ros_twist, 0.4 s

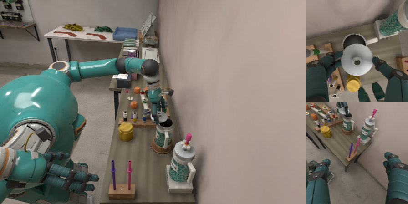R 202 -361 305, 70 26 -67, 53 -81 25, 126, tips 0 -75 146, 12 74 147, -12 74 147. L 525 -76 208, 23 -15 -96, -49 -87 2, 69, tips 0 45 145, 12 -41 147, -12 -42 146. Base. Camera 293 -660 718, 26 78 -57, 96 -25 9

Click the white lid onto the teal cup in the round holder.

right_twist: {linear: {x: 0.000, y: 0.000, z: 0.000}, angular: {x: 0.00, y: 0.00, z: 0.00}}
right_gripper: {position: 0.126}
right_thumb: {thumb_x: 0.000, thumb_y: 0.000, thumb_z: 0.000}
right_index: {index_x: 0.000, index_y: 0.000, index_z: 0.000}
right_middle: {middle_x: 0.000, middle_y: 0.000, middle_z: 0.000}
left_twist: {linear: {x: 0.002, y: 0.009, z: -0.003}, angular: {x: 0.00, y: 0.00, z: 0.00}}
left_gripper: {position: 0.055}
left_thumb: {thumb_x: 0.000, thumb_y: 0.000, thumb_z: 0.000}
left_index: {index_x: 0.000, index_y: 0.000, index_z: 0.000}
left_middle: {middle_x: 0.000, middle_y: 0.000, middle_z: 0.000}
cmd_vel: {linear: {x: 0.000, y: 0.000}, angular: {z: 0.000}}
